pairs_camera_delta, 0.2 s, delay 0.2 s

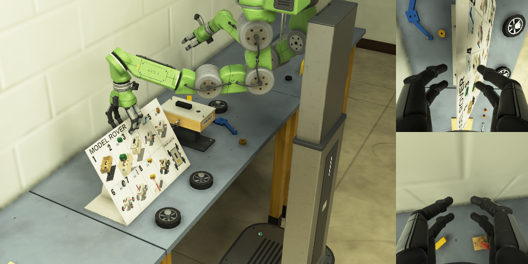R -40 -416 2629, -61 31 73, 60 -42 68, 32, tips 18 -24 146, 18 24 147, -18 25 147, -18 -24 146. L -260 -24 2008, 1 85 53, 86 26 -43, 55, tips 18 36 146, 18 -36 146, -18 -36 146, -18 36 146. Base. Camera 1293, 0 -85 -53

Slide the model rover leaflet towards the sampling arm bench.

R: position x=+1 y=+0 z=+0 grip=-1 index index_x=+0 index_y=+1 index_z=+0 middle middle_x=+0 middle_y=+0 middle_z=+0 ring ring_x=+0 ring_y=-1 ring_z=+0 | L: position x=+1 y=+4 z=+3 rotation rx=+0.0 ry=-0.1 rz=+0.2 grip=-1 thumb thumb_x=+0 thumb_y=+0 thumb_z=+0 index index_x=+0 index_y=+0 index_z=+0 middle middle_x=+0 middle_y=+0 middle_z=+0 ring ring_x=+0 ring_y=+0 ring_z=+0 | base forward=+0 left=+0 turn_left=+0.0
